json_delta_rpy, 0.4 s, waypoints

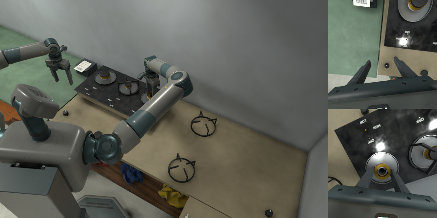R 672 -349 983, 0 0 -100, 82 57 0, 60. L 660 199 1054, 0 0 -100, -18 -98 0, 87. Base. Camera -449 -463 2116, 66 2 -75, 7 -100 4

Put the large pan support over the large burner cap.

{"right": {"position": {"x": -0.7, "y": -0.3, "z": 0.7}, "rotation": {"roll": 0.4, "pitch": -0.2, "yaw": 0.0}, "grip": 0.59}, "left": {"position": {"x": 0.1, "y": 0.0, "z": 0.0}}, "base": {"forward": 0.0, "left": 0.1, "turn_left": 0.0}}
